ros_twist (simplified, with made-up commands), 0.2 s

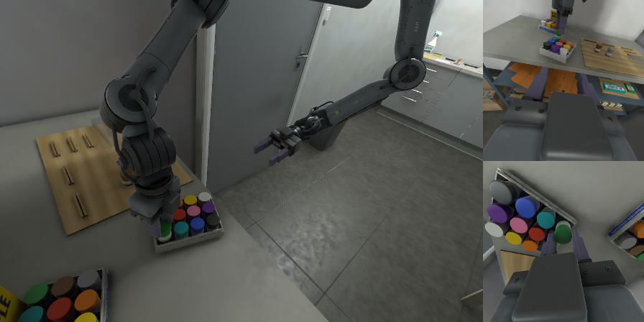R 569 -437 74, 0 0 -100, 88 -47 0, 32. L 332 -160 103, 57 -79 -21, -81 -59 0, 60. Base. Camera 876 -345 527, -76 16 -63, 9 99 14

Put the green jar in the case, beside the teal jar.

right_twist: {linear: {x: -0.001, y: 0.001, z: -0.070}, angular: {x: 0.00, y: 0.00, z: 0.00}}
right_gripper: {position: 0.000}
left_twist: {linear: {x: 0.000, y: 0.000, z: 0.000}, angular: {x: 0.00, y: 0.00, z: 0.00}}
left_gripper: {position: 0.060}
cmd_vel: {linear: {x: 0.000, y: 0.000}, angular: {z: 0.00}}
